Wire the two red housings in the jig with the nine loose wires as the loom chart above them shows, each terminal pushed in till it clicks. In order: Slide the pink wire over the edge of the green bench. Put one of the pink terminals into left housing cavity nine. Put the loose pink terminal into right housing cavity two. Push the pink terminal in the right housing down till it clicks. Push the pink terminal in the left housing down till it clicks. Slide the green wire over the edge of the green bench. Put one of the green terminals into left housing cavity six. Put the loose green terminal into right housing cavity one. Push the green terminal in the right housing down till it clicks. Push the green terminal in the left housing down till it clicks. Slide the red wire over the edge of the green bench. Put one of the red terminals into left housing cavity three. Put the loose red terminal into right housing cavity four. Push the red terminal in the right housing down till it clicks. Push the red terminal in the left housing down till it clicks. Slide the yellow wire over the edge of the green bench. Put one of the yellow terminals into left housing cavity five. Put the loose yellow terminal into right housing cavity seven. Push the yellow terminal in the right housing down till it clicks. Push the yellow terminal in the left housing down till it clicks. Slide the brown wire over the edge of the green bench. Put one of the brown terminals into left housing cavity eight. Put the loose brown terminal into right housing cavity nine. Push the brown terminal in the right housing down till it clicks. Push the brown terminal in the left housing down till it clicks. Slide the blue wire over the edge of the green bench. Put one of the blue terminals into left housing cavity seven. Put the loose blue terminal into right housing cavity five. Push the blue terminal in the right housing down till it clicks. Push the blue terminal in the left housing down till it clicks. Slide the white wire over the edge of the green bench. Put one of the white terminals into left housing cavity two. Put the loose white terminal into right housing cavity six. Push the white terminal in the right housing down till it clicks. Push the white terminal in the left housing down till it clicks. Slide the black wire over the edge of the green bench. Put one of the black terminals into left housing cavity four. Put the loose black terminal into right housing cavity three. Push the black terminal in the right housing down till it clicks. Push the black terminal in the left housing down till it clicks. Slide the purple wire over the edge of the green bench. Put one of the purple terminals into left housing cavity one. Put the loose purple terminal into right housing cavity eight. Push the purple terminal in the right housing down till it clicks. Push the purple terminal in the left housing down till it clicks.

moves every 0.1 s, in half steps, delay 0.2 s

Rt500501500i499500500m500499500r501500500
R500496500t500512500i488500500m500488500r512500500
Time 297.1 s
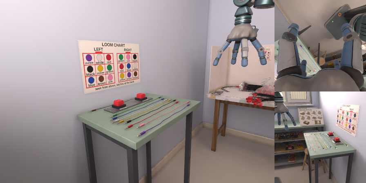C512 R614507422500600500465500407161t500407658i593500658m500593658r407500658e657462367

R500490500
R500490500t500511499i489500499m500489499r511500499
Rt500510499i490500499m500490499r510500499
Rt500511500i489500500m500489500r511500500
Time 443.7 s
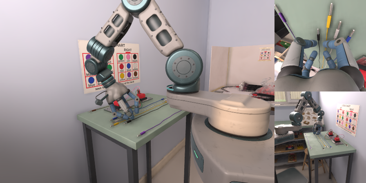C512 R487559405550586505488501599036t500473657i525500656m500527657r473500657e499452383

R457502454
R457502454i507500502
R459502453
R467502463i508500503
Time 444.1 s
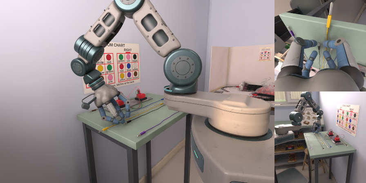C512 R477559395550586505488501599036t500473657i525500656m500527657r473500657e494454377

R478500474
R483494483i509500503
R484488485501500502500t500504500i502500502m500496500r504500500
R480488480508500504500t500509496i487500494m500486494r514500494
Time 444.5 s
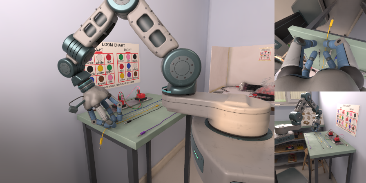C512 R471559388550586505488501599036t500473657i526500657m500527657r473500657e491455374

R473490472515498505500t500503500i494500499m500497500r503500500
R464500466522498509500t500510495i481500491m500484492r516500492
R462512465530498512500t500496502i503500502m500504502r496500502
R462518467533496515500t500507497i488500495m500488495r512500495
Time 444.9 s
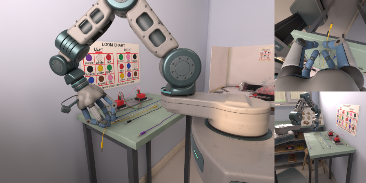C512 R466557383547587512488493599022t500479656i521500655m500520655r480500655e489455367

R462518467533496513500t500494503i508500504m500509504r491500504
R469514473528498511500
R478510480520498508500m500510504r490500504
R490504491510498505500t500498501
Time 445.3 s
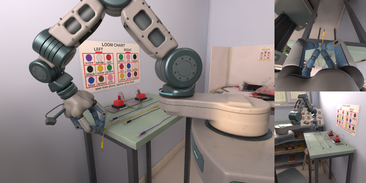C512 R457560377538586533488469594017t500480656i516500654m500516654r484500654e484458353

Ri502500501
hold
hold
R501518504498500501500
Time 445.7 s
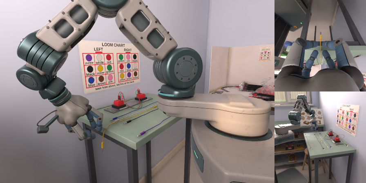C512 R455561375535585539488462592028t500476657i523500657m500523657r477500657e483459351

R505536507496500501500
R509554512495500504500
R510562515494500507500e490518525
R516550520
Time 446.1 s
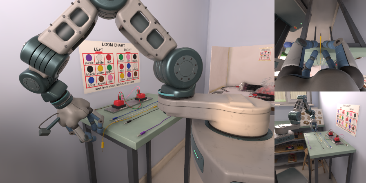C512 R456567376535586538488464592028t500476657i523500657m500524657r477500657e481461352

R517530522t500505500i495500500m500496500r504500500
R517514517
R511506513t500505500i495500500r504500500
R507502508t500505500i495500500m500496500r504500500
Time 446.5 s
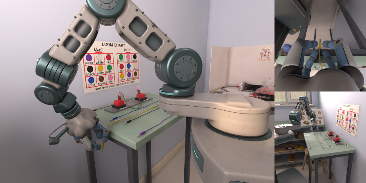C512 R459576380533587536489465593023t500480657i520500658m500521657r479500657e480463356

Rt500505500i495500500m500496500r504500500
Rt500505500i495500500m500496500r504500500
Rt500505500i495500500m500496500r504500500
Rt500505500i495500500m500496500r504500500
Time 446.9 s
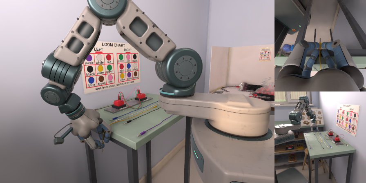C512 R460577381533587536489465593014t500485657i516500658m500517657r483500657e481463357

Rt500505500i495500500m500496500r504500500
Rt500505500i494500500m500496501r504500501
R500492500500496500500t500506499i493500499m500496500r505500500
R497474497500488500500t500507499i492500499m500495500r506500500
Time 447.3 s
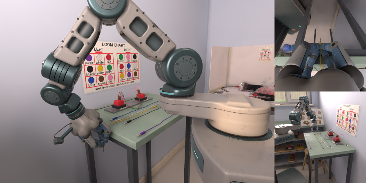C512 R460576381533587536489465593006t500489658i512500658m500514657r486500658e481463357

R496450495500478500500t500508498i491500498m500493499r508500499
R497428491503470501500t500508498i490500498m500492499r509500499
R497414491503464501500m500491498r510500498
R497408491502458499500t500508497i491500496m500490498r511500497
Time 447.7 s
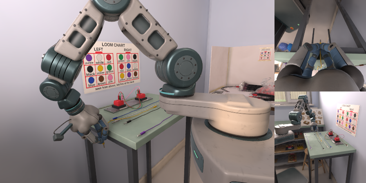C512 R459567381526587541476465590003t500490661i511500661m500512660r488500661e488456355

R497406492504454499500t500514493i482500490m500485492r517500491
R497398492504450500500t500522488i471500482m500473484r528500483
R498394494504446500500t500528482i461500472m500464474r538500473
R501396497506444500500t500526484i464500475m500467477r534500476
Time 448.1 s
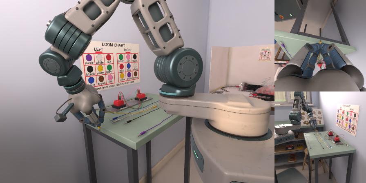C512 R458546379510587549447463576000t500491661i510500661m500510660r490500661e504446355

R501400497506444500500t500521487i470500481m500473483r528500482
R499400496504444500500t500517491i476500486m500480488r522500487
R499402498504444499500t500513493i483500491m500486492r516500491
R499404498506444500500t500512494m500487493r515500492
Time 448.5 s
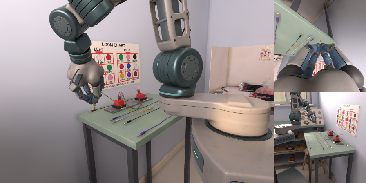C512 R457526378490585551424461551000t500492660i510500661m500510660r490500661e523441361

R499404498506444500500m500486492
R499404498504444500500t500514493i481500490m500484492r518500491
R500404500504444500500t500515492i480500489m500483491r519500490e542506544
R498402501504444500500t500516492i479500488m500482490r520500489e532506539
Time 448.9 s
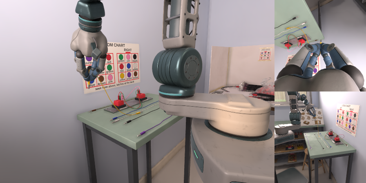C512 R457505378469584545410460514000t500491661i510500661m500511660r489500661e537442371

R497400499504444500500t500516491i477500487m500481489r521500488
R497400499504444500500t500517490i476500486m500479488r523500487
R500412506504444500500t500515492i479500488m500480489r522500488
R511446524504446499500t500511495i485500492m500486493r516500492
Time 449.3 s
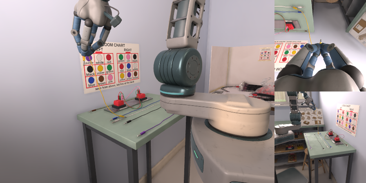C512 R456484377453583530412459475000t500493660i508500661m500511660r489500661e544443378

R521486539503452497500
R528526547502466495500t500511494
R533554548500476494500e593500527
R535570549499476492500t500512493i484500491m500485492r517500491e583494512
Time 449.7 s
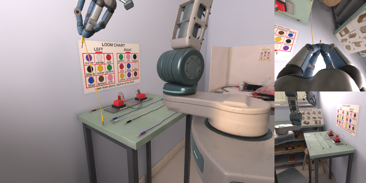C512 R459476382446583513427462444000t500493660i508500661m500511660r489500661e558444384

R541580553498474490500t500513493i482500490m500484491r518500490e564490495
R541586553497474491500t500514492i481500489m500482490r519500489e541490489
R540586556497474491500t500515492i479500488m500481489r521500488
R540584562497474491500t500516492i478500488m500480489r522500488
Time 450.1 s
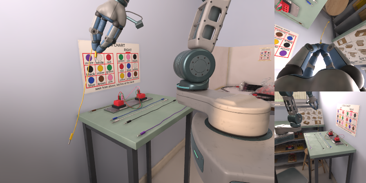C512 R466491393451587506435468431000t500492660i510500661m500511660r489500661e571443384

R536580568499474492500t500517491i476500486m500479488r523500487
R528570577499474492500t500518490i475500485m500478487r524500486
R520560589501474491500i476500486m500479488r523500487
R511548598501476491500t500513493i482500491m500485492r517500491
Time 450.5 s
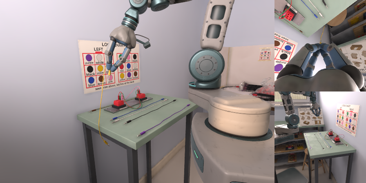C512 R475509406456590496448471420000t500492661i510500661m500510660r489500661e568441386

R501534602501478491500t500512494i483500492m500486493r516500492
R495522606502480493500i483500491
R488516607500482494500t500514493i481500490m500484492r518500491
R485518599500486494500i480500489m500483491r519500490
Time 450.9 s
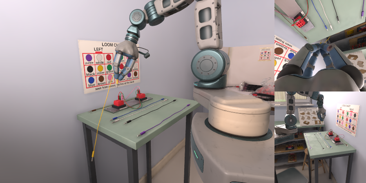C512 R476518430465593488463474411000t500491661i510500662m500511660r489500661e555443399

R483526587500488496500t500515492i479500488m500482490r520500489
R481528558501492497500t500516491i477500487m500481489r521500488
R483524530t500514493i481500490m500484491r518500490
R489514510t500513494i483500491m500486493r516500492
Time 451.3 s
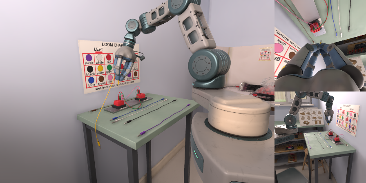C512 R473524449470594484471475408000t500491661i510500661m500510660r489500661e544450414

hold
hold
R499500498t500513493i482500490m500485492r517500491
Rt500514492i480500489m500483491r519500490
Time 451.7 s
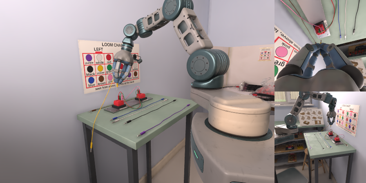C512 R472526450469594485471475407000t500491661i510500662m500511660r489500661e542451416

Rt500515492i479500489m500482490r520500489
Rt500516491i478500487m500481489r521500488
Rt500514493i481500490m500484491r518500490
Rt500512494i483500491m500486493r516500492
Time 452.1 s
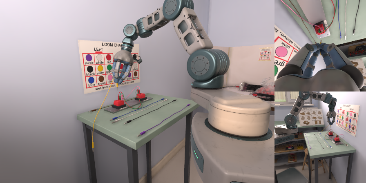C512 R472526450469594485471476407000t500491661i510500661m500510660r489500661e542450415

hold
hold
Rt500513493i482500490m500485492r517500491
Rt500514493i480500490m500483491r518500490
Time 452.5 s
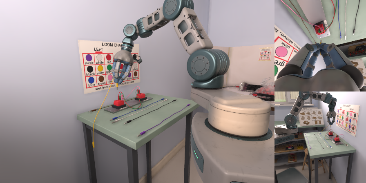C512 R472526450469594485471476407000t500491661i510500661m500511660r489500661e542450415

Rt500515492i479500489m500482490r520500489
R497502497507500495500i479500488
R493504492519500487500t500513494i483500491m500486493r516500492
R488504485525500480500
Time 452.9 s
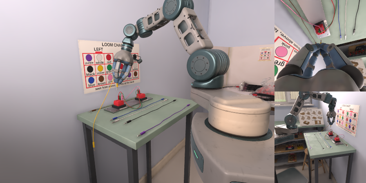C512 R472526450470594485471476407000t500491661i510500662m500510660r489500661e542450414

R488502485528500477500
R492506490521500482500t500513493i482500490m500485492r517500491
R498512494t500514492i480500489m500483491r519500490
R502528499t500515492i479500489m500482490r520500489
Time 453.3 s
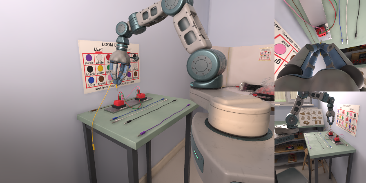C512 R470527448483598501469496405000t500491661i510500662m500511660r489500661e538448406

R501542502t500516491i478500487m500481489r521500488
R500546500t500514493i480500490m500484491r518500490
R503540501t500512494i483500491m500486493r516500492
R503530503
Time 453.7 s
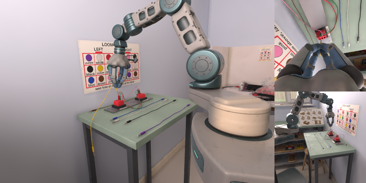C512 R470534448485599503469499405000t500492661i510500661m500510660r489500661e536449406

R503522501
R503518501t500513493i481500490m500485492r517500491e505508507
R503516501t500514492i480500489m500483491r519500490
R501510502t500515492i479500488m500482490r520500489
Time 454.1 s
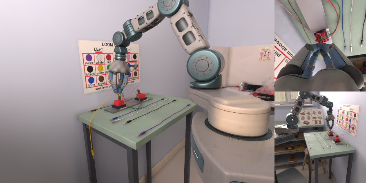C512 R470540448485599504469499405000t500491661i510500662m500511660r489500661e536450408

Rt500516491i478500487m500481489r521500488
R500502500t500517491i477500487m500480488r522500487
Rt500514493i480500489m500483491r519500490
Rt500512494i483500491m500486493r516500492
